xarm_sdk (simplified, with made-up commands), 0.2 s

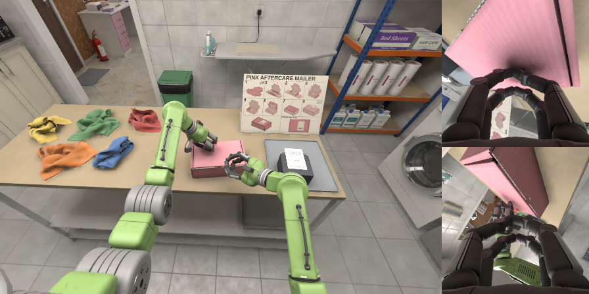R 557 -32 962, 66 65 -37, -73 44 -53, 0, tips 18 -9 143, 18 1 143, -18 6 142, -18 -5 142. L 692 51 914, 23 -45 -87, 46 83 -31, 0, tips 18 1 141, 18 -7 144, -18 -6 143, -18 3 143. Base. Head 0 46. Camera 114 0 1513, 69 1 -72, 1 -100 0
right.set_servo_cartesian([557.0, -32.4, 962.5, -125.2, 49.4, -73.8])
right.set_gripper_position(0)
right.move_thumb(18.3, -9.5, 142.9)
right.move_index(18.4, 1.2, 142.8)
right.move_middle(-18.4, 5.9, 142.2)
right.move_ring(-18.4, -4.7, 142.5)
left.set_servo_cartesian([692.3, 51.2, 913.6, -160.2, 23.1, 159.2])
left.set_gripper_position(0)
left.move_thumb(18.2, 1.2, 141.3)
left.move_index(18.4, -7.4, 144.1)
left.move_middle(-18.4, -6.5, 142.5)
left.move_ring(-18.4, 2.5, 142.6)
base.move(0.0, 0.0, 0.0)
head.move(0.5, 46.2)

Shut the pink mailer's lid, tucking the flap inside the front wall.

right.set_servo_cartesian([556.9, -32.5, 962.5, -125.2, 49.4, -73.8])
right.set_gripper_position(20)
right.move_thumb(18.3, -14.1, 143.9)
right.move_index(18.4, 6.3, 144.9)
right.move_middle(-18.4, 11.0, 144.3)
right.move_ring(-18.4, -9.7, 144.5)
left.set_servo_cartesian([691.8, 51.5, 912.1, -160.3, 23.1, 159.1])
left.move_thumb(18.4, 10.3, 146.4)
left.move_index(18.4, -9.9, 147.2)
left.move_middle(-18.4, -12.0, 146.5)
left.move_ring(-18.4, 7.6, 146.7)
base.move(0.2, 0.1, 0.0)
